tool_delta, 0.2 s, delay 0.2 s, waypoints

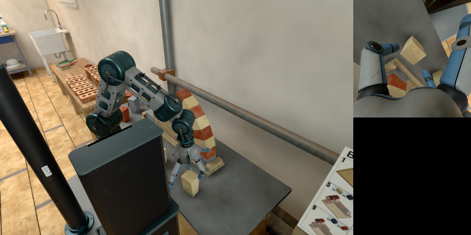R 10 686 622, 6 100 6, -73 0 69, 88, tips 0 -54 157, 124 0 138, 0 54 157, -124 0 138. Base. Camera 821, -4 56 83, 100 7 0

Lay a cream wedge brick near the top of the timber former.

R503500504501500500501t500499500m500501500r500500499 B500500500
